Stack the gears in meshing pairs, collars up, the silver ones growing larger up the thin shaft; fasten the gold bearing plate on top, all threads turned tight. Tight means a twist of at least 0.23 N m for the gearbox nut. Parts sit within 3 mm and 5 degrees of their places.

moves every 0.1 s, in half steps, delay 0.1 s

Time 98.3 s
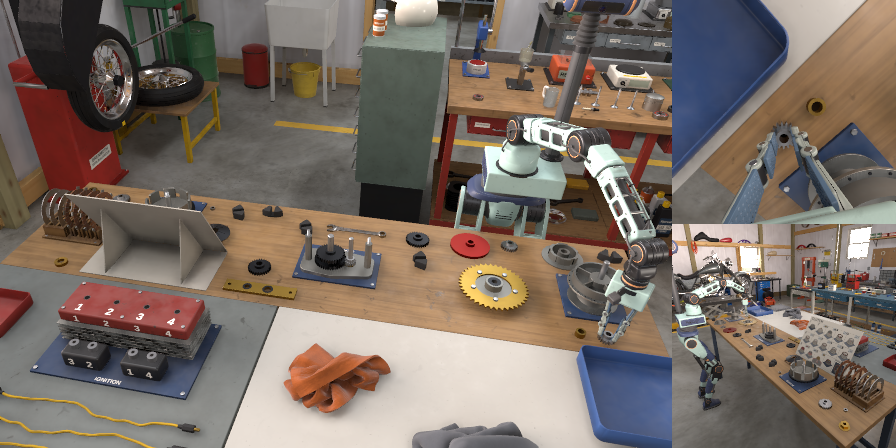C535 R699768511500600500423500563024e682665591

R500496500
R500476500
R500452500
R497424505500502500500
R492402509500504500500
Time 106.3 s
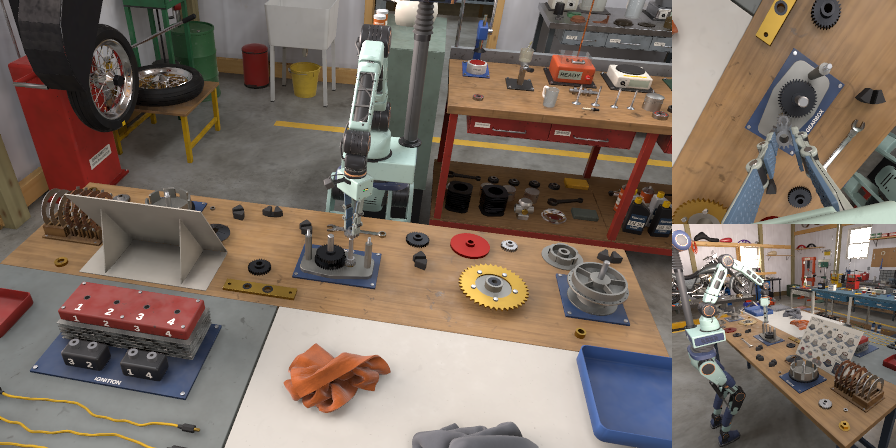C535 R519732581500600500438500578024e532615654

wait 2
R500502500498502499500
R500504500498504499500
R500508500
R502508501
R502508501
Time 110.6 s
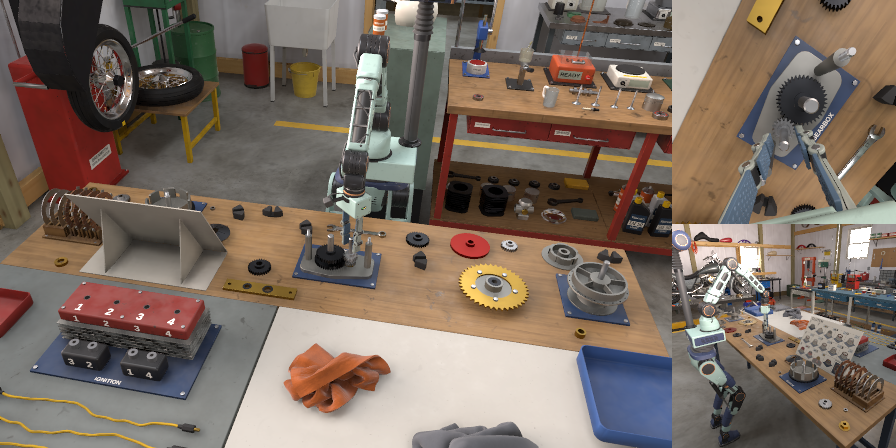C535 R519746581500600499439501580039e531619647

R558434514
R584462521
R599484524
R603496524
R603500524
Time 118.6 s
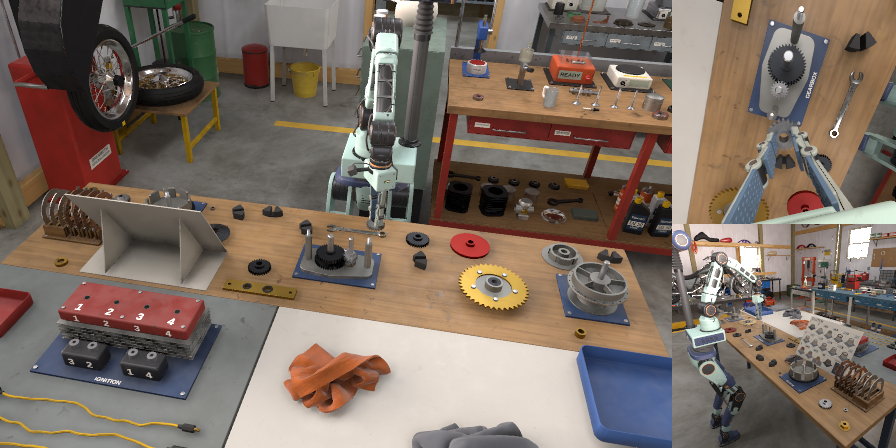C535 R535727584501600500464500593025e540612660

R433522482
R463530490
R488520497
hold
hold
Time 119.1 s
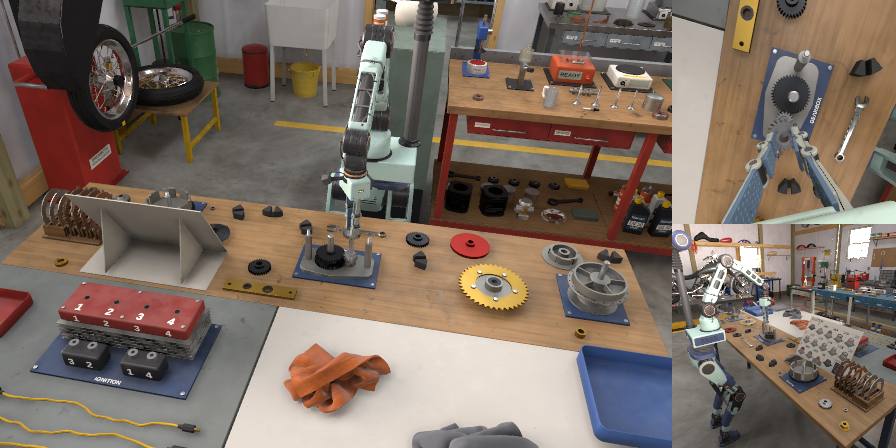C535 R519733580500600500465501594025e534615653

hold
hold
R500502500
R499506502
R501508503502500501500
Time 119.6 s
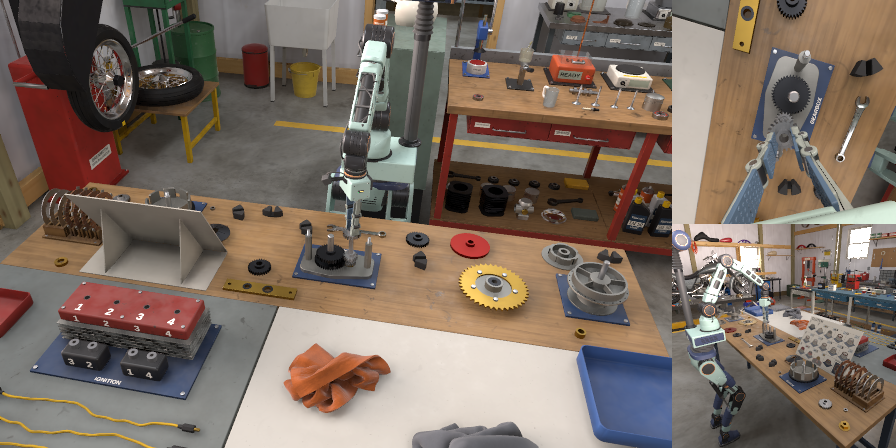C535 R519733581500600500465501594025e534615653

R501508503
R500508500
R498510499
R500510500
R500508500
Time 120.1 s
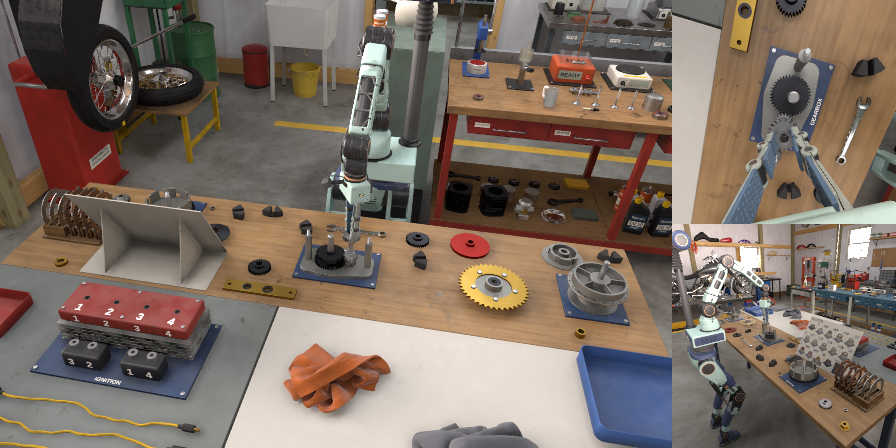C535 R519737581500600500465500594025e534616651

R500506500
hold
hold
hold
R500518500
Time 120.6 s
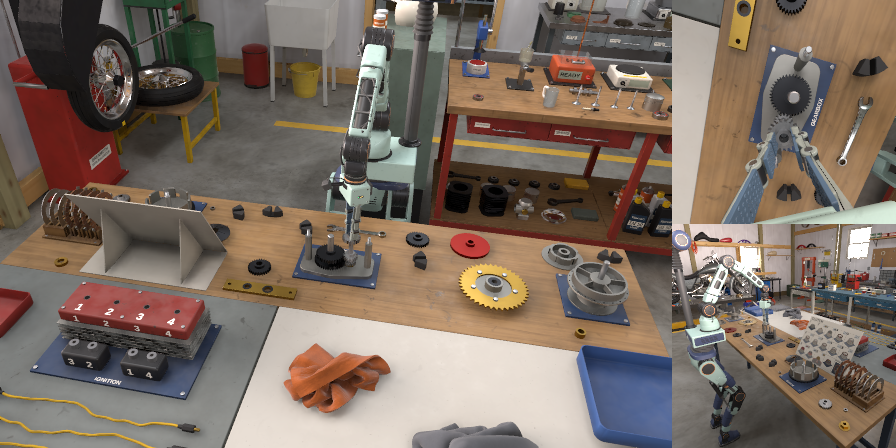C535 R519738581500600500465500594025e534616651

R500540500
R500550500
R500544500
R501532503
R502520501
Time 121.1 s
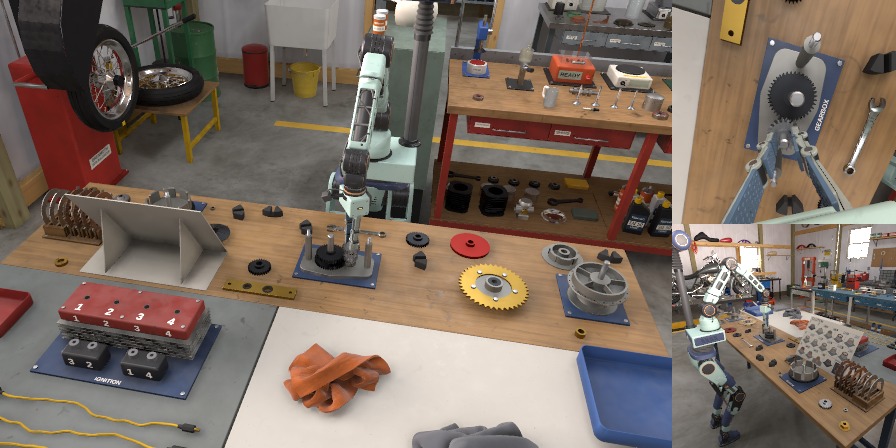C535 R519749581500600500465500594025e533620645

R500510500
hold
R500498500
hold
R500498500500500500514
hold
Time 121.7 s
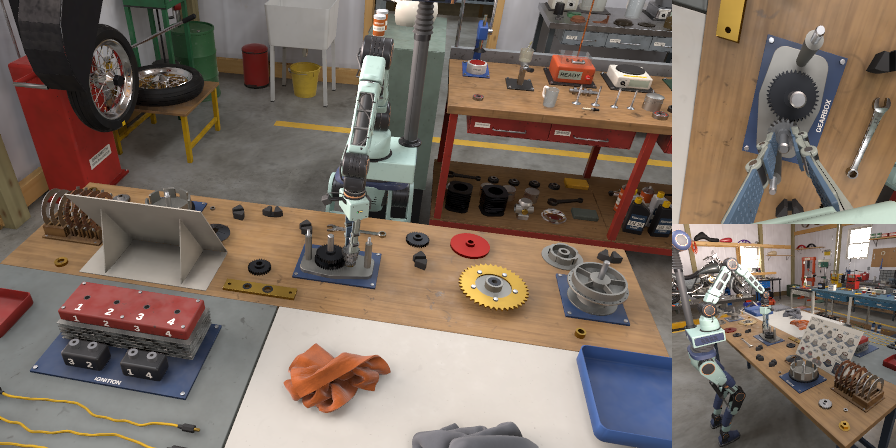C535 R519750581500600500465500594025e533621644

hold
hold
hold
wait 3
R500480500
R500454500
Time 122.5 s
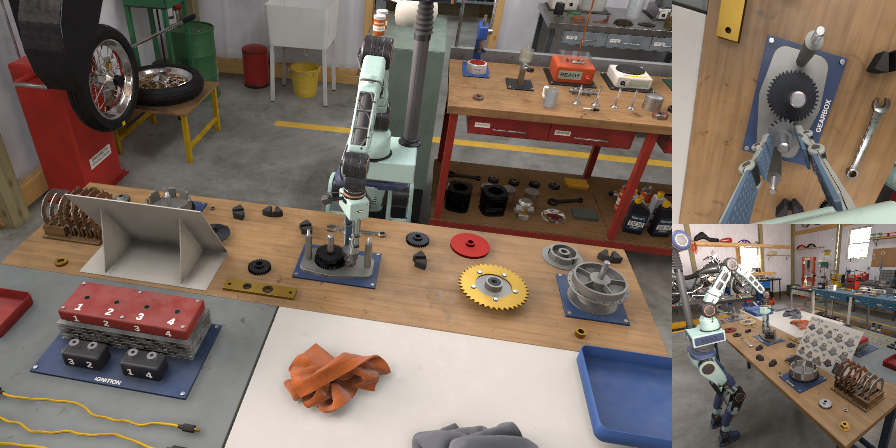C535 R519749581500600500465500594039e533620645

R503428502
R511418509498500499511
R536434528
R564460549
R580484557
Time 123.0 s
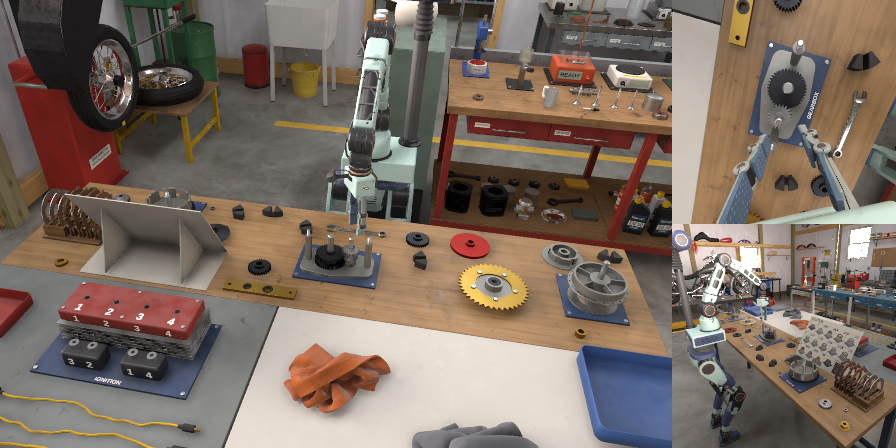C535 R527731587500600499465501594050e537612660

R582496558
R582500558
R583502559
R583504559
R582508561
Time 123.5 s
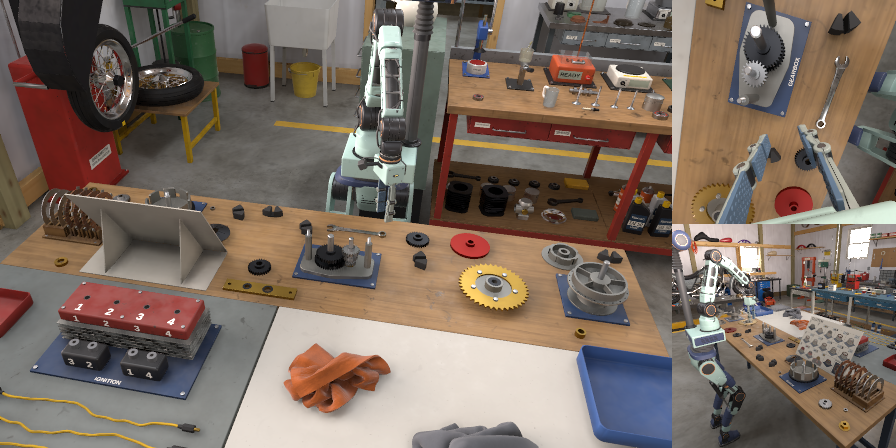C535 R550731603500600499465501594050e543607673

R581516560
R580524557
R576536552
R570550550
R553566539500500500500
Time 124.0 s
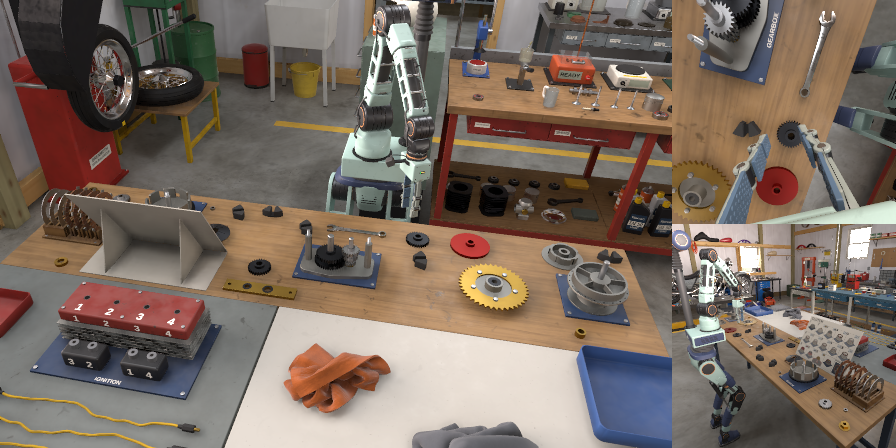C535 R569738617500600499465501594050e546606677

R539576528
R521570516
R508552505501500498500
R502528501
R500508500
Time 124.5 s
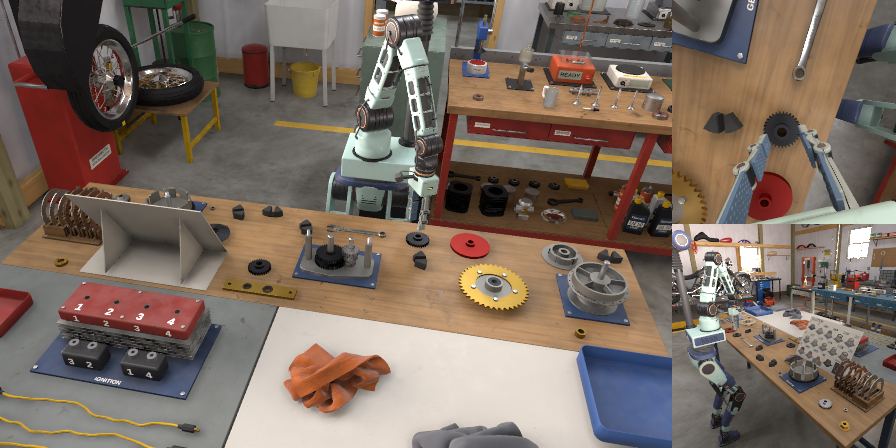C535 R577755622500600500466500594050e554610665

hold
hold
hold
R507518497
R515536495
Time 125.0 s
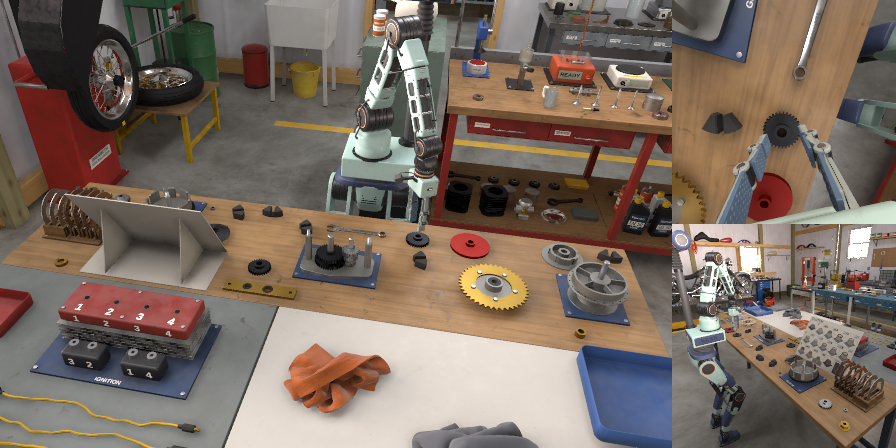C535 R577757622500600499466501594050e555611663

R515548495
R507546497
R501536498500500500500
R501524498
hold
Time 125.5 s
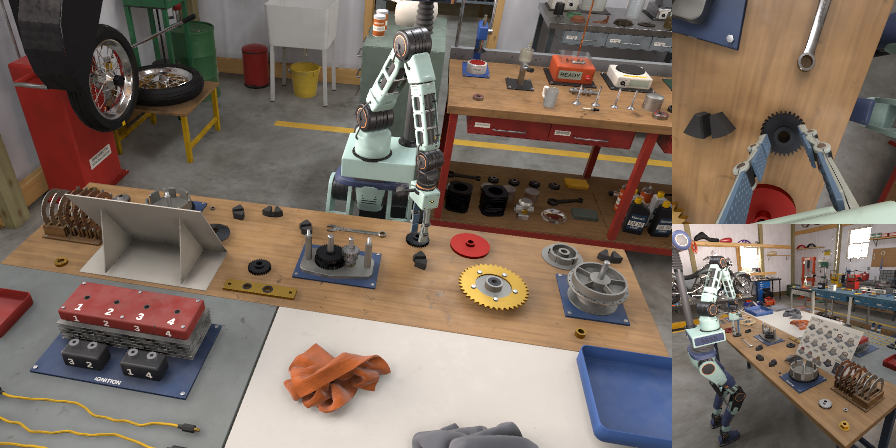C535 R579767621500600500466500594050e560617654

R499502502
R499500502
hold
R500500500500500500460
R500500500500500500460
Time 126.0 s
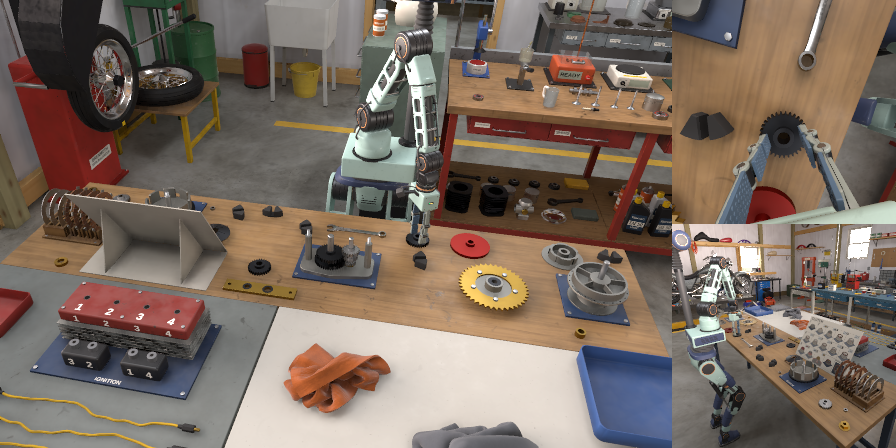C535 R579768621500600500465500594048e560618653

R500500500500500500460
R500500500500500500462
R500500500
hold
R500496500
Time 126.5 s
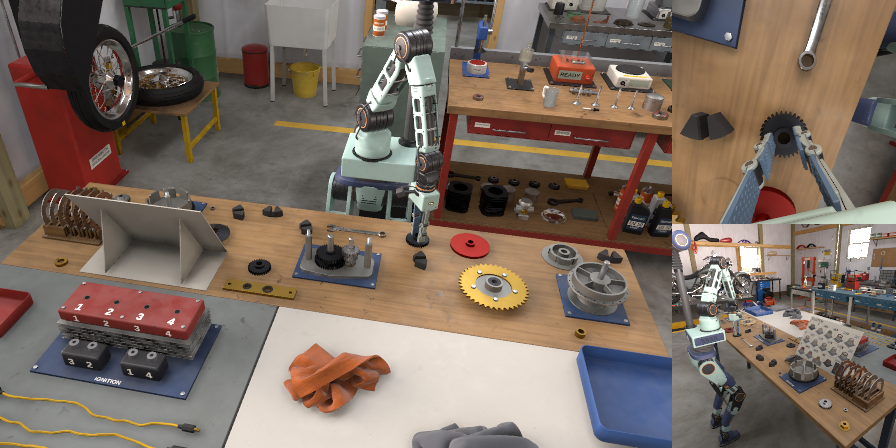C535 R579768621500600500465500594033e560618653

R500478500
R500454500
R497426498
R492404495
R479398489
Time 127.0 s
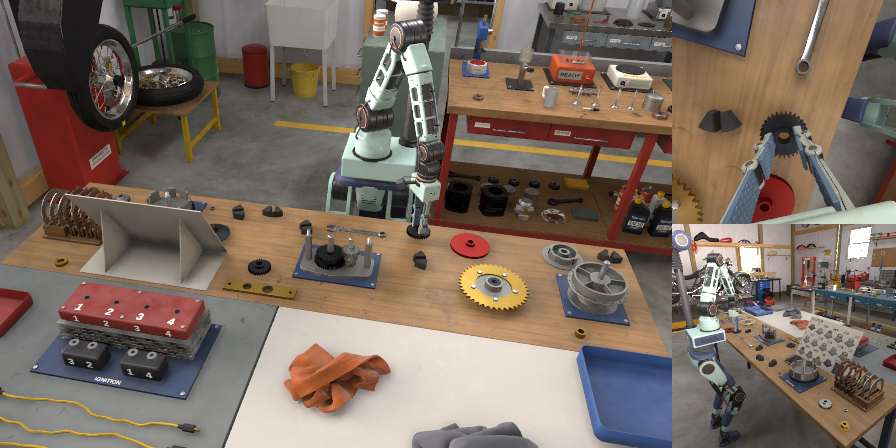C535 R578756621500600500465500594033e556613661

R463402483
R450414474
R436426466502500501500
R422442461
R416456457
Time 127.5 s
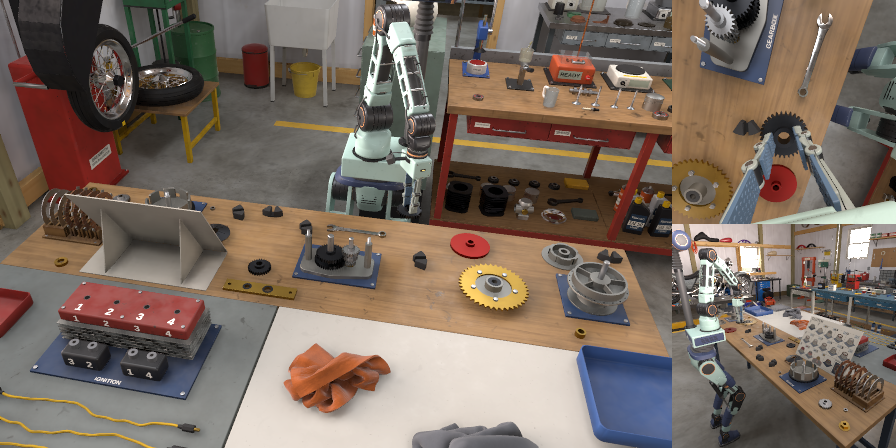C535 R565733615500600501465499594033e546606678

R412470455
R408480454500498500500
R408490454
R406494453
R406498453
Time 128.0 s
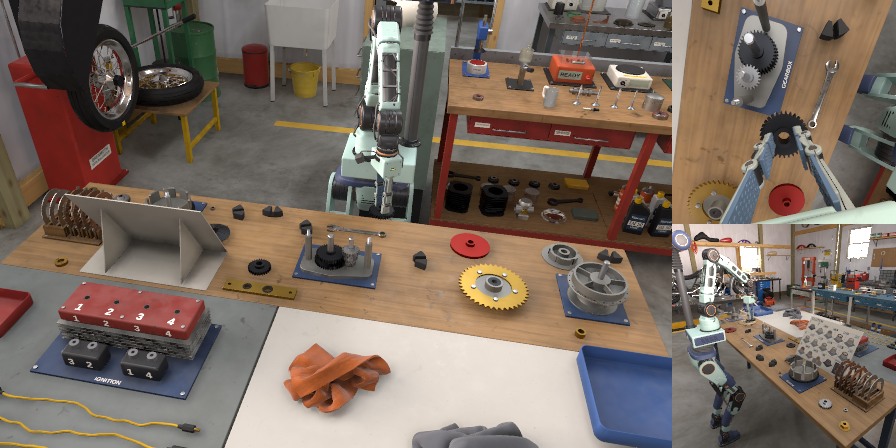C535 R540727602500600501464499593033e541606675

R408498454
R408498454
R408498454
R409504453
R416512457
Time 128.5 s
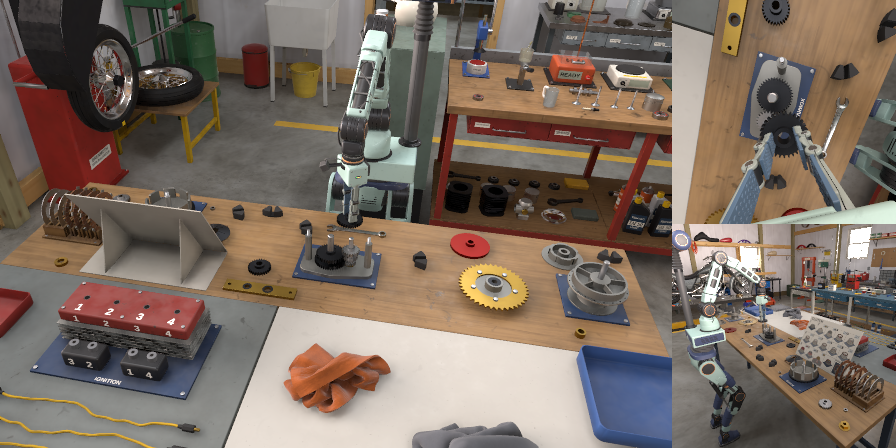C535 R514727589500600501464499593033e535610663

R440522471
R468528484
R487518494
R498504499499498502500
hold
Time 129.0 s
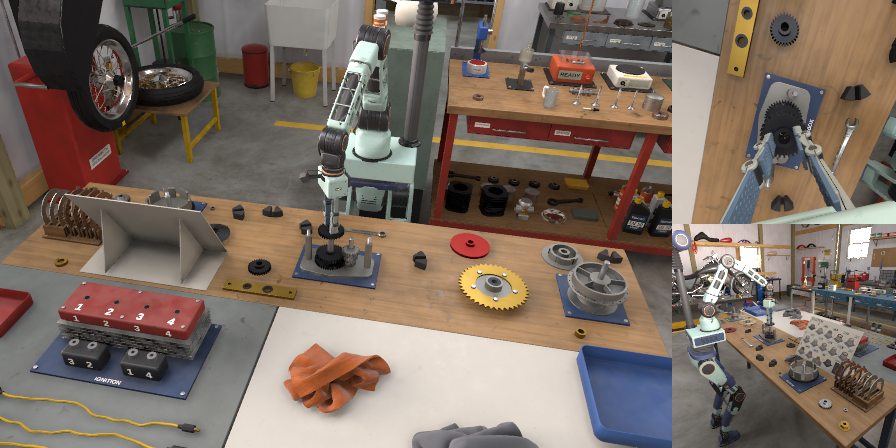C535 R503733583500600501464499593033e530616653

hold
hold
hold
R500498500
R500504500
R500506500498498499500
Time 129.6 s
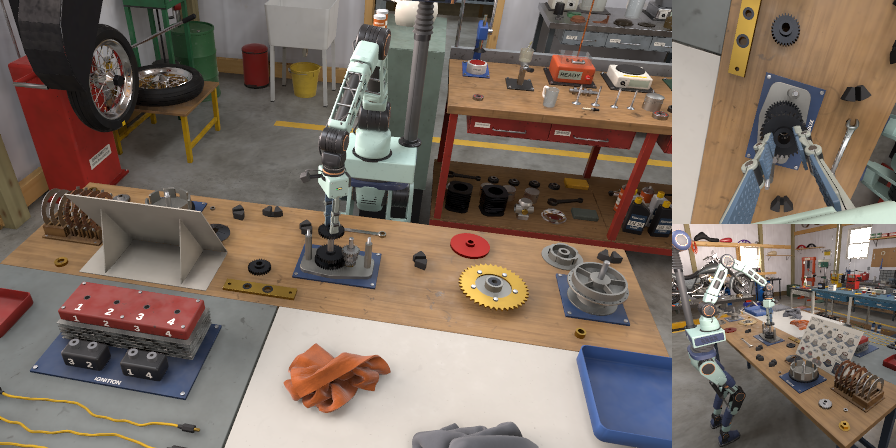C535 R503733583499600500464499593033e530616653

R500508500
R500506500
R500508500
R500508500501500498500
R501506503
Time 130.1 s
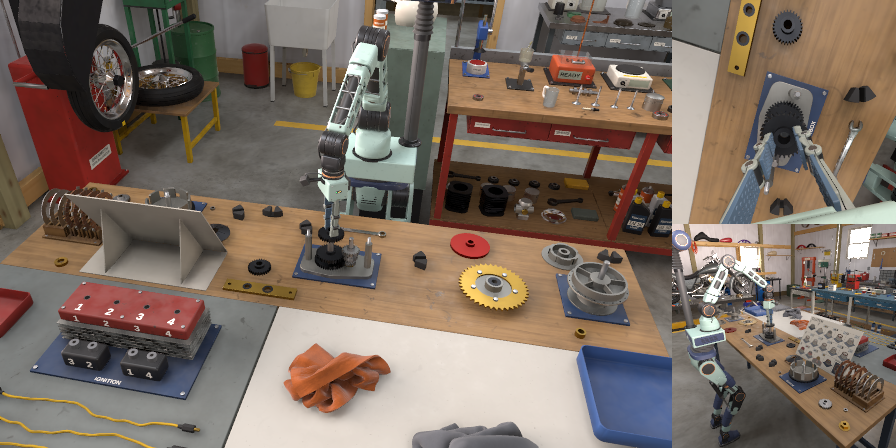C535 R503736583500600500463500593033e530617651

R499504502
hold
hold
hold
R502514501
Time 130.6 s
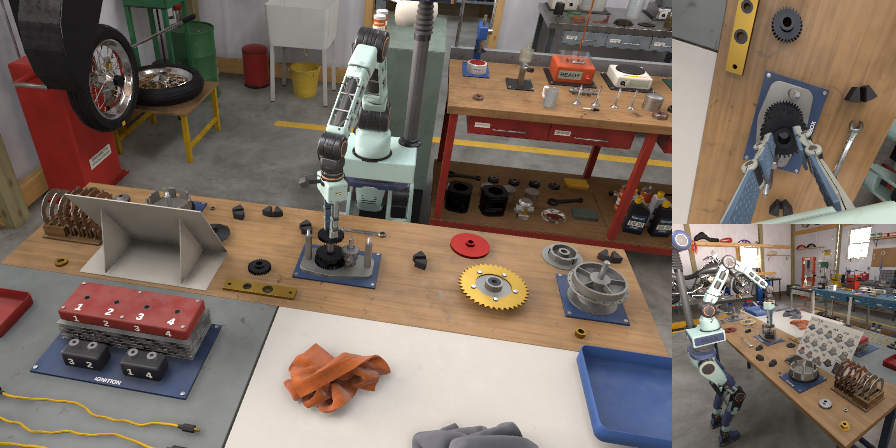C535 R503737583501600500463500593033e529617651

R502532501
R501540498
R501536498500500500500
R502526501499502502500
R502514501
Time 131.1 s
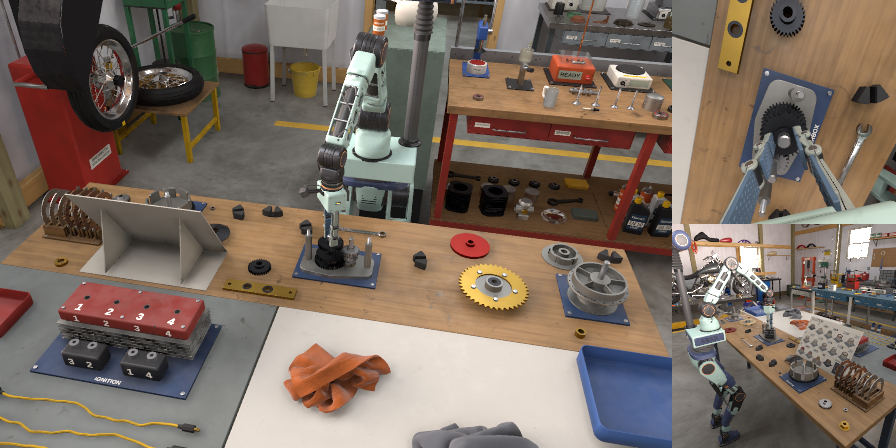C535 R503746584500600500463500593033e528620647

R500514500
R500516500
R500510500
hold
hold
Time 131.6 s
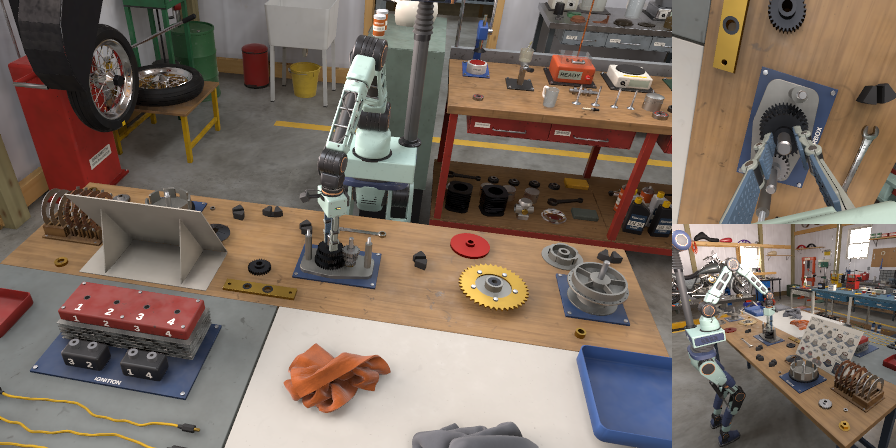C535 R503750584500600500464500593033e528621645

R500500500500500500515
hold
hold
hold
hold
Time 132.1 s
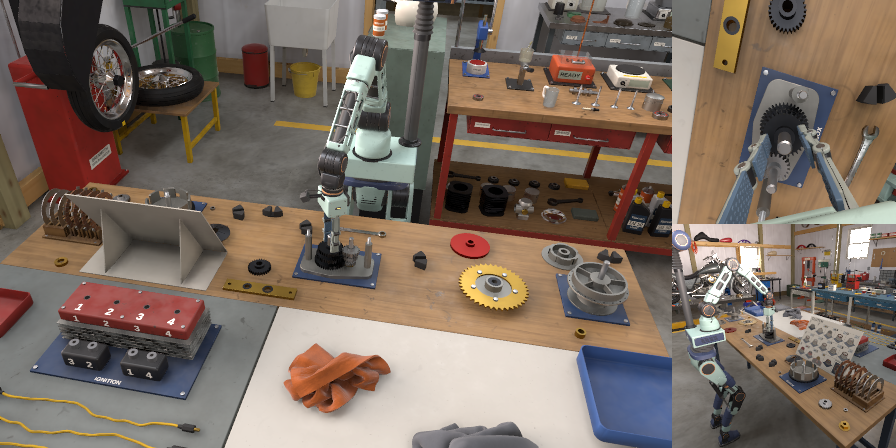C535 R503750583500600500464500593048e528621645

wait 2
R500476500
R500450500
R494424498
R479414499500502500503
R444434495500506500500
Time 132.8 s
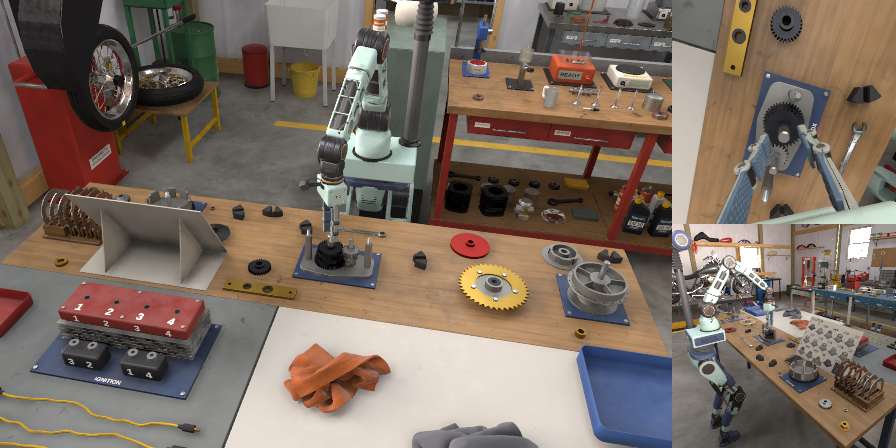C535 R501735583500600499464500593048e529616652

R409466493501508498500
R392492490501508498500e449524479
R389504490500510500500
R391512491501510503500
R391520491500510500500
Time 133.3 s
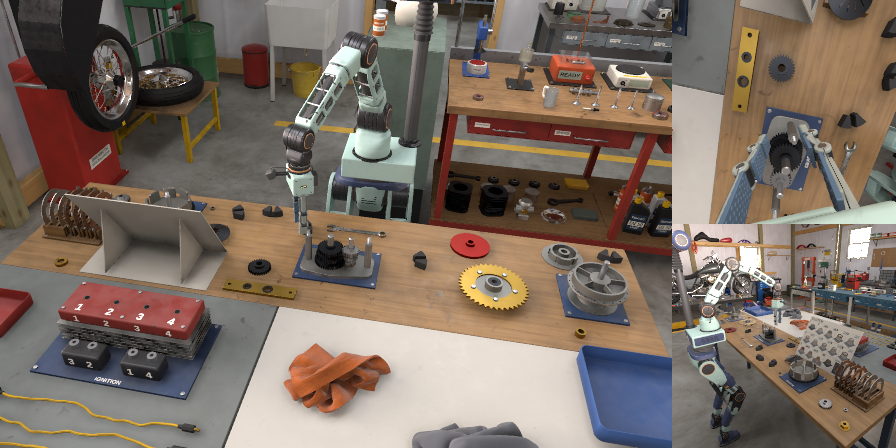C535 R473732581500600500472500596051e517623647

R398534491500510500500
R403548492499510502500
R423568493499508502500
R444582495499506502500
R469578496
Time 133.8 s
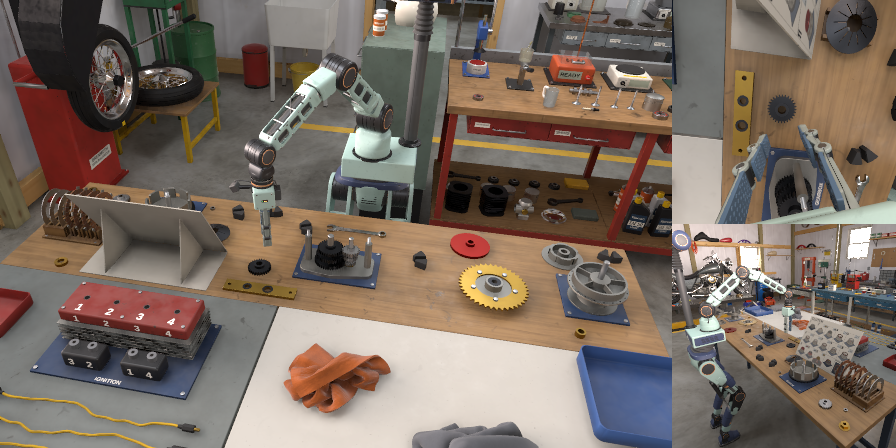C535 R451744580501600501480500598051e505634639

R489560498
R500532500
hold
hold
hold
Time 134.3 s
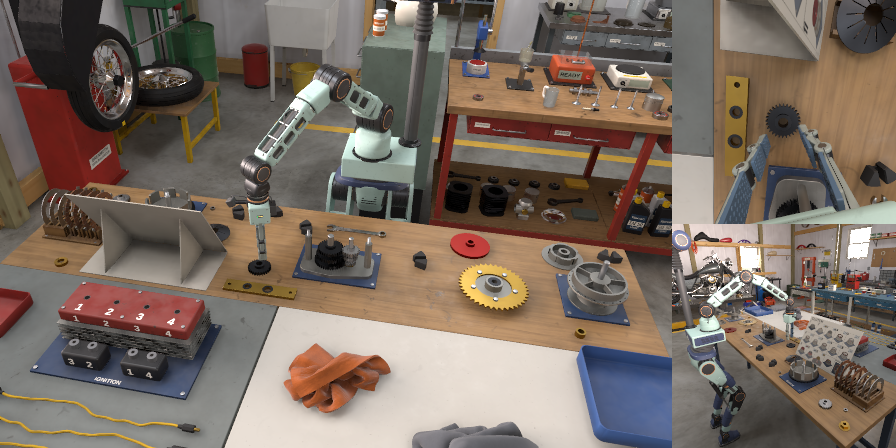C535 R448755579500600500480500598051e501641635

hold
R491518499
R485538497
R487550498
R494548498
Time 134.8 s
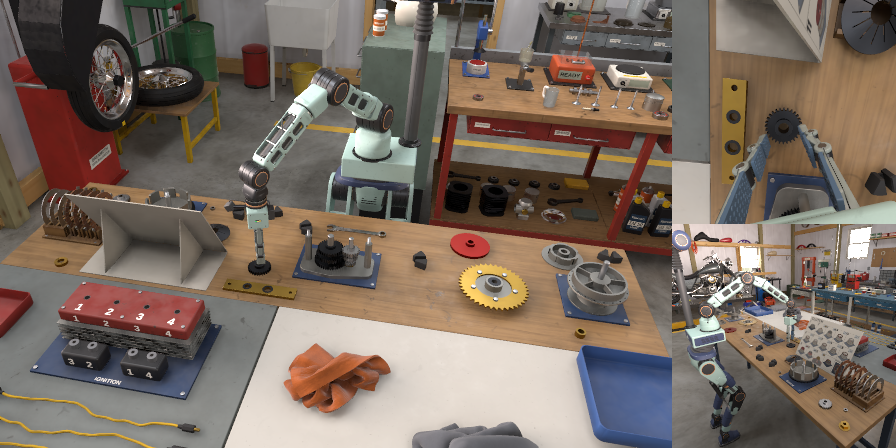C535 R446761579500600500480500598051e499644634

R498538499
R498524499
R500510500
hold
hold
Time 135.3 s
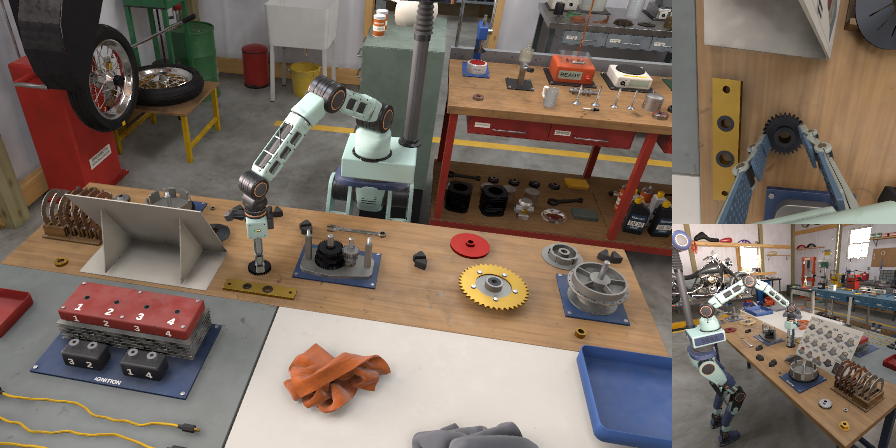C535 R446768579500600500480500598051e497649632

hold
R500500500500500500460
R500500500500500500460
R500500500500500500460
R499500502500500500461
hold
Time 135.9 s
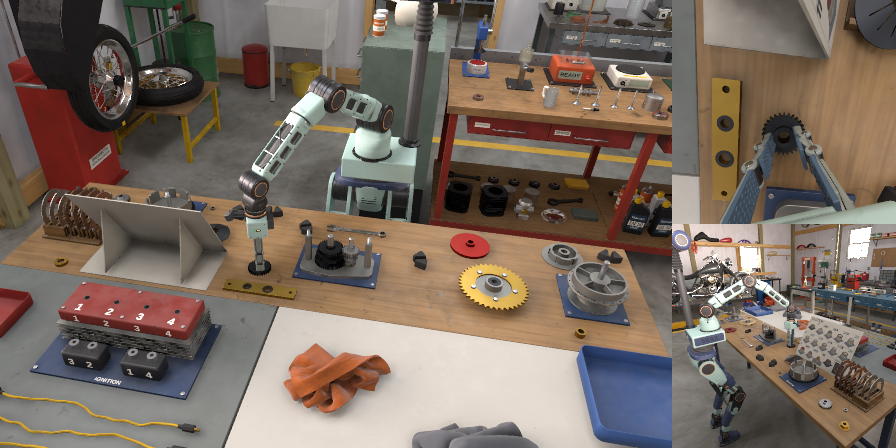C535 R446768579500600500480500598033e497649632

hold
R500490500
R500472500
R501444498
R504418501
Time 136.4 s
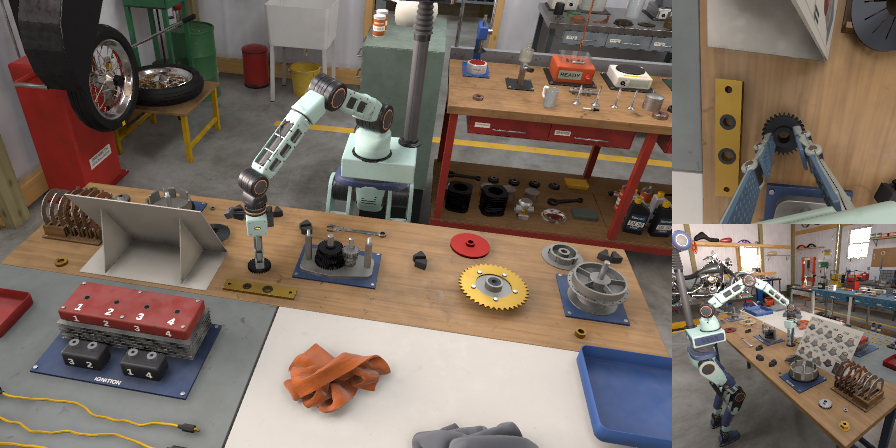C535 R446762579500600500480500598033e498646633

R513404502
R525402502
R539408502500498500500
R554416504
R571428505
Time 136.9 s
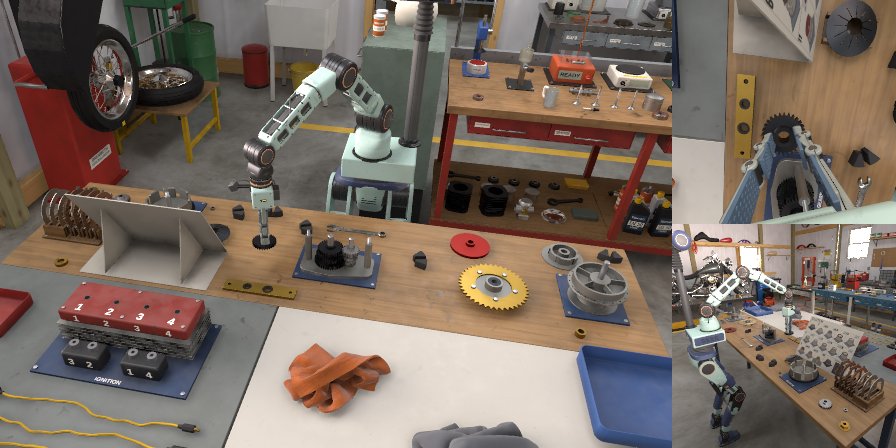C535 R455737580500600499479500598033e507631641

R581442507500498500500
R593458508
R596472510
R597482508
R600492508501498498500
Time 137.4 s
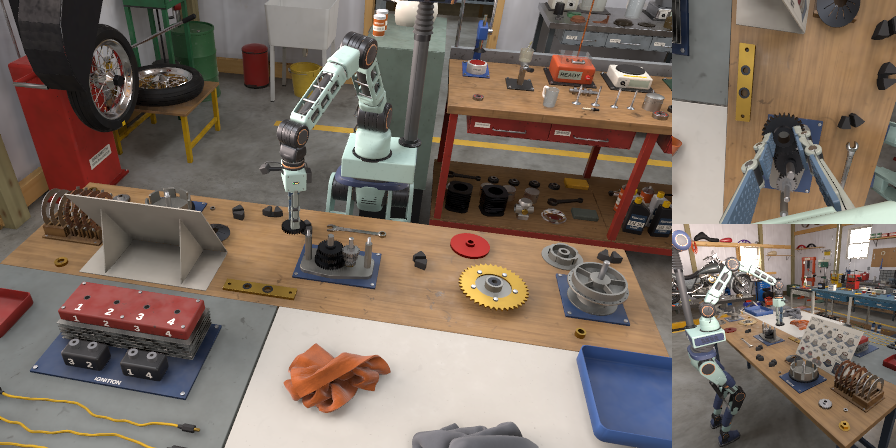C535 R480727582499600499478501598033e522619650

R600500508
R597506508
R578514508
R550526504
R523526501
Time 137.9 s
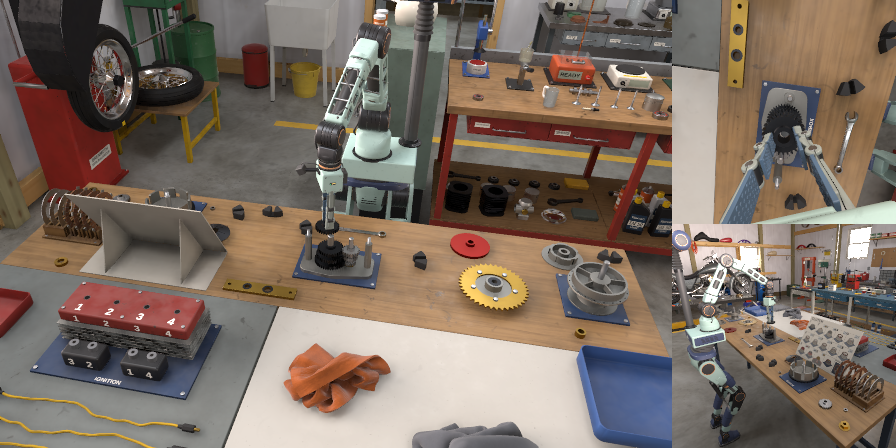C535 R501730583499600499478500597033e530615654

R507512500
hold
hold
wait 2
R499500502
R499504502
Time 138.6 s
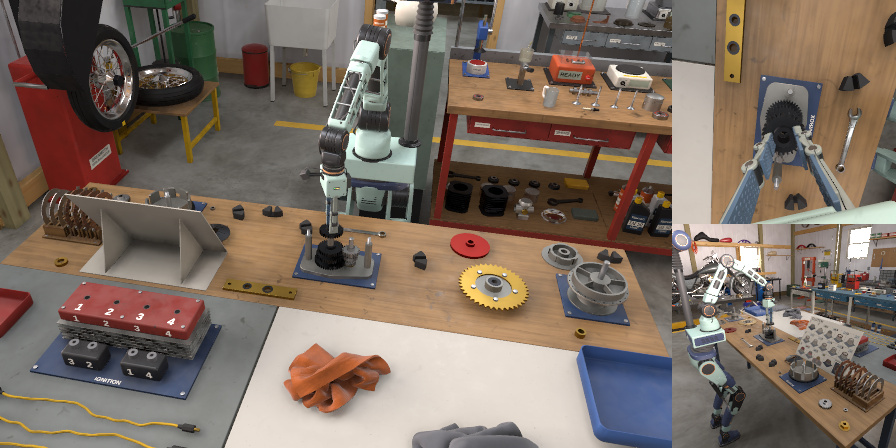C535 R503733583500600500478500597033e531616653

R499508502
R499508502
R499508502
R500508500
R500508500
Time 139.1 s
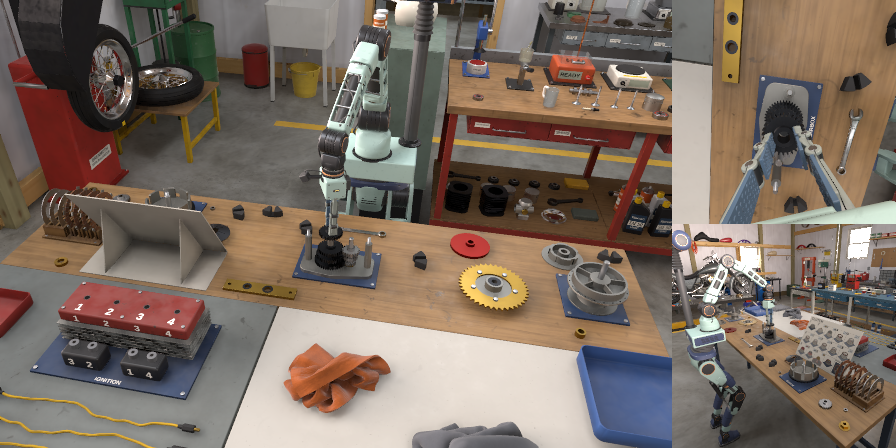C535 R503735584500600500478500597033e530616652

R502508501
R501506503
R500502500
hold
hold
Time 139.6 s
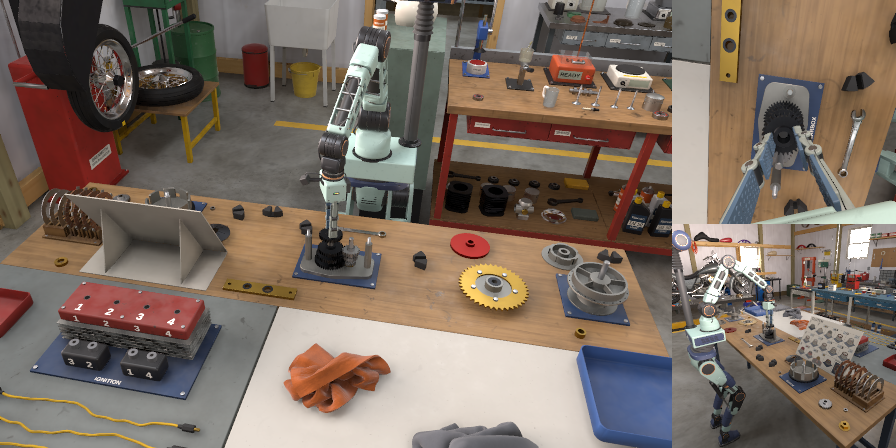C535 R503737584500600500478500597033e530617651

hold
R499518502
R499538502502500501500
R500536500
R500520500
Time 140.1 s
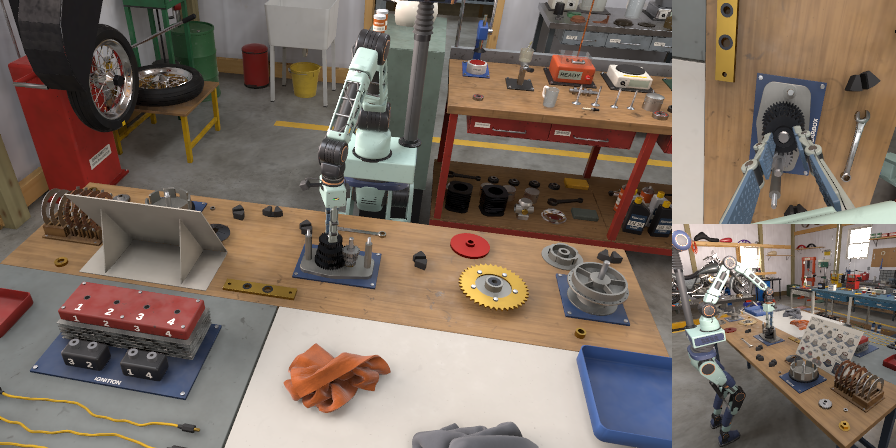C535 R503744584500600501478499597033e530619648

R500506500
hold
hold
R500500500500500500515
hold
hold
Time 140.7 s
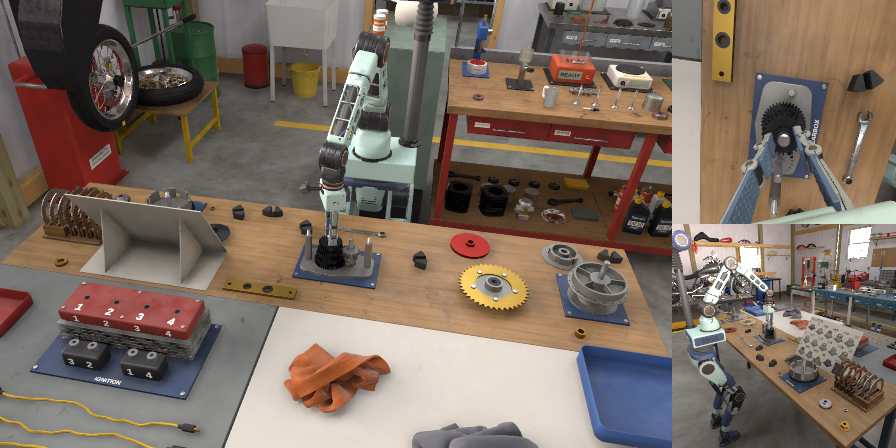C535 R503745584500600500478500597037e530619647

hold
hold
hold
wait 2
R500476500
R496452502500500500493
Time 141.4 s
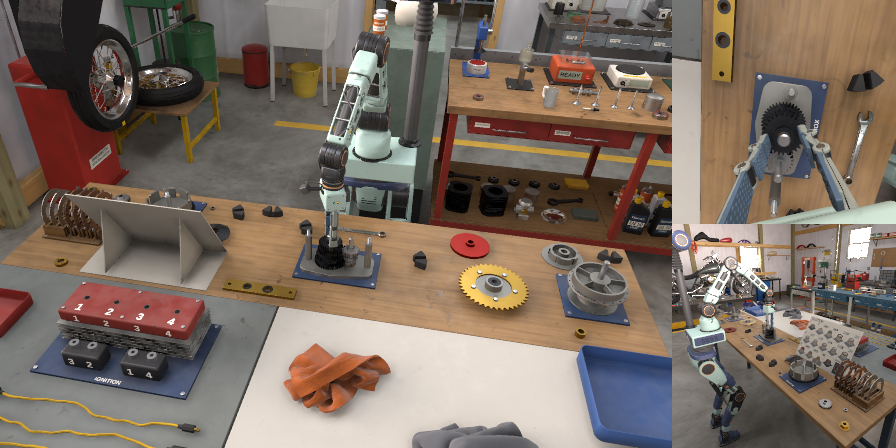C535 R503743584500600501478499597048e530619648

R477438516
R458442532
R435462548499498497500
R421484559
R413496560
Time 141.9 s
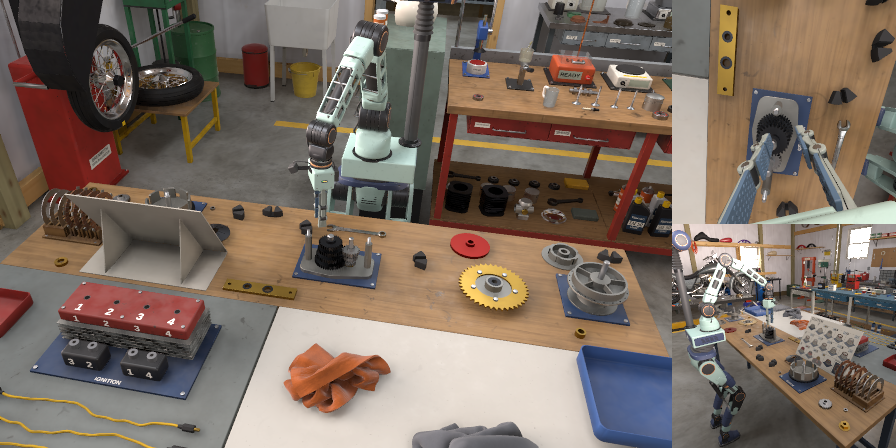C535 R489731593500600500477501597041e527613658

R411498564
R414500563500498500500
R414500563
R414500563502498501500
R412500562502498501500
